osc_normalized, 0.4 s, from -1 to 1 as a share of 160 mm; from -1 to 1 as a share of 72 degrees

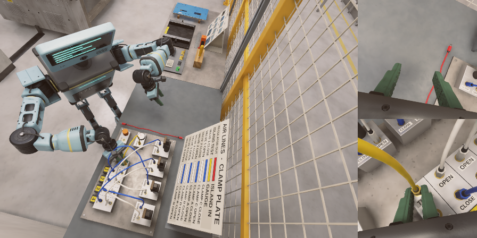R 650 -117 70, 61 7 -79, 14 -99 2, 15. L 520 249 232, 31 37 -87, 76 -65 0, 57. Base. Camera 1002 -161 1062, -32 41 -85, 66 74 11

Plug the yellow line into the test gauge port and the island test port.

[-0.006, 0.004, 0.001, 0.000, 0.000, 0.000, 0.55, 0.000, 0.000, 0.000, 0.000, 0.000, 0.000, -0.04, 0.000, 0.000, 0.000]
